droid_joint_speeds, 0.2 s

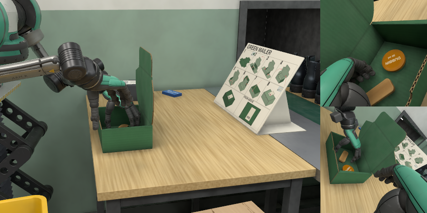R joints -18 67 28 113 113 -65 -56, 418 -322 920, 12 23 -96, 48 84 26, 96, tips 15 -12 123, 21 106 124, 4 107 125, -13 107 121, -27 101 104. L joints 32 15 -53 110 7 -80 36, 442 -46 780, 0 0 -100, -93 38 0, 76, tips 14 -1 125, 21 -92 126, 4 -92 126, -13 -93 121, -27 -92 108. Torso joints 227. Base. Camera 479 -1237 1211, 8 95 -29, 100 -8 0

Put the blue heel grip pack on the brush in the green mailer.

[0.00, 0.00, 0.00, 0.00, 0.00, 0.00, 0.00, 0.00, 0.000, 0.000, 0.000, 0.000, 0.000, 0.000, 0.000, 0.000, 0.000, 0.000, 0.000, 0.000, 0.000, 0.000, 0.000, 0.16, -0.09, 0.12, 0.23, 0.13, -0.41, -0.06, 0.21, 0.000, 0.000, 0.000, 0.000, 0.000, 0.000, 0.000, 0.000, 0.000, 0.000, 0.000, 0.000, 0.000, 0.000, 0.000, 0.000, 0.000, 0.000, 0.00]
